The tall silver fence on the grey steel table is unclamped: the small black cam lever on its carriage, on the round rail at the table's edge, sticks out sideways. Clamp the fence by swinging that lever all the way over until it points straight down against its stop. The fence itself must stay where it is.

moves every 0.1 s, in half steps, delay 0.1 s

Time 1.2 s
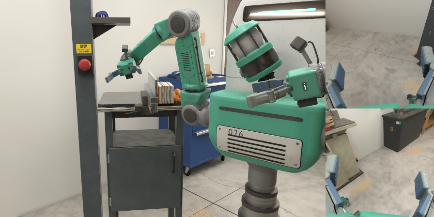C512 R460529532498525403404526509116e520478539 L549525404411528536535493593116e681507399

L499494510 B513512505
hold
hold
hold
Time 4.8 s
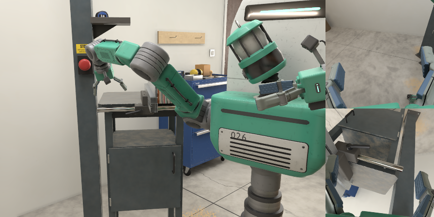C512 R441551575513586548401517497116e490511487 L550525401411529535534493594116e682507396

hold
hold
R509508519500500500460
R519520537498500500460
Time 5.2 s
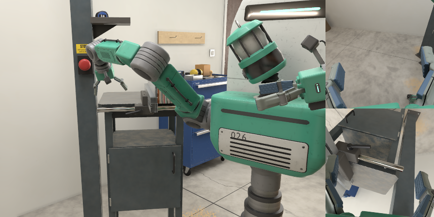C512 R441551576513586549401517497116e490511487 L550525401411529535534493594116e682507396

R526532552498500500460
R526536556
R526540556502500500460
R526542556502500500460
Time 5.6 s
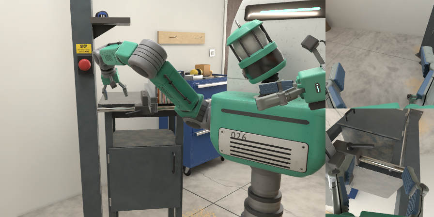C512 R446559587513587548401517497076e487509492 L550525401411529535534493594116e682507396

R526544554500500502460
R526544550500500502460
R525542542500500500460e477502522
R521540535500500500460
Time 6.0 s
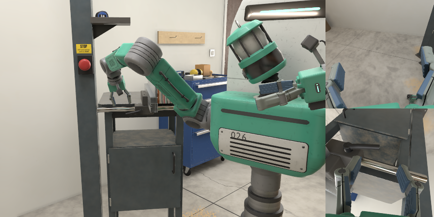C512 R451568597513587548401517497038e483508498 L550525401411529535534493594116e682507396

R516538527500500500462
R513534519
R511528513
R509524507
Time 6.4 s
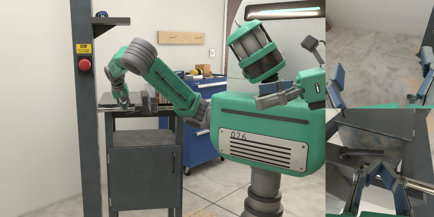C512 R453576601513587548401517497000e480508501 L550525401411529535534493594116e682507396

R508530505
R508538503
R512548501
R520562505
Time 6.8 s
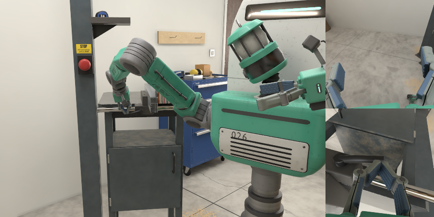C512 R454581602512586549401516497000e478509502 L551525400411528535534493594116e682507395

R528562506
R537558507
R545552509
R551544510
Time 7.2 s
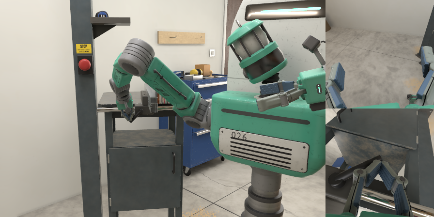C512 R459590602512586549401516496000e478508504 L550525400411528535534493594116e682507396

R553536510
R551528510
R547520511
R543516511
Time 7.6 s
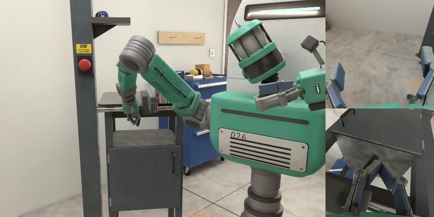C512 R465593603512587549401516496000e479505506 L550525400411529535534493594116e682507396

R539512509
R535510510
hold
hold
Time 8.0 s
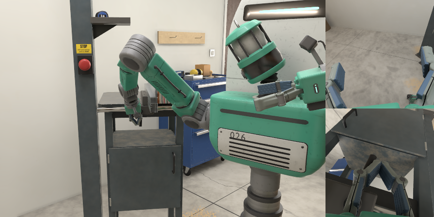C512 R467594603513586549401517496000e480505506 L549525400411529535534493594116e682507396

hold
R531508508
R533508508
R533508508
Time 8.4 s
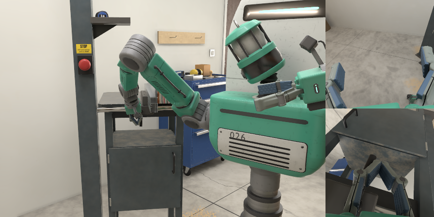C512 R468594603513586549401517496000e480505506 L549525401411529535534493594116e683507396

R531508508
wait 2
R502502496
R475492482498504500540
R447476466498502502540e494538450
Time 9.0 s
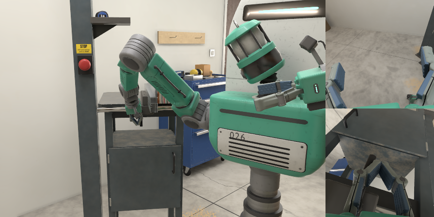C512 R467594602514587548402517497000e479507504 L550525401411529535535493594116e683507396

R430456451500500502540
R428442445500500500540
R434430445500500500540
R444422448500500502540
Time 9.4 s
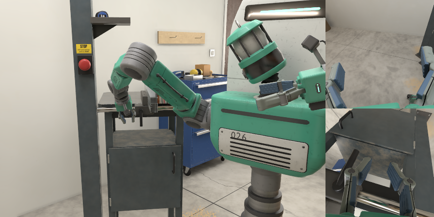C512 R454585592514587548401517498044e482513493 L550525401411529535534493594116e682507396

R452420449500500502540
R465430456500500500537
R476446470
R489470485
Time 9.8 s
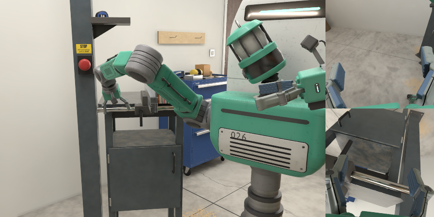C512 R444571582513586548401517497115e486513488 L550525401411529535534493594116e682507396

hold
hold
hold
hold
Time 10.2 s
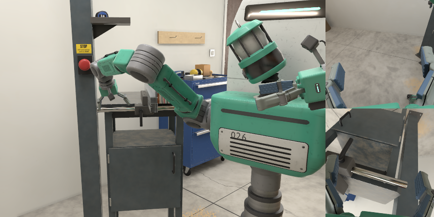C512 R443569581513587548401517497116e487513488 L550525401411529535534493594116e682507396

hold
hold
hold
hold
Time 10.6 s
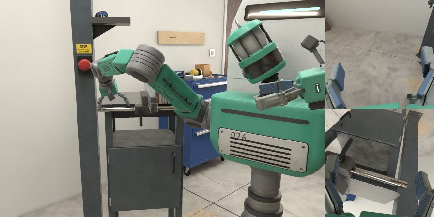C512 R443569581513587548401517497116e487513488 L550525401411529535534493594116e682507396

hold
hold
hold
hold
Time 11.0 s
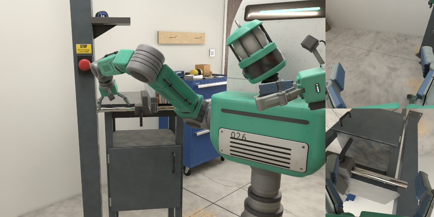C512 R443569581513587548401517497116e487513488 L550525401411529535534493594116e682507396

done
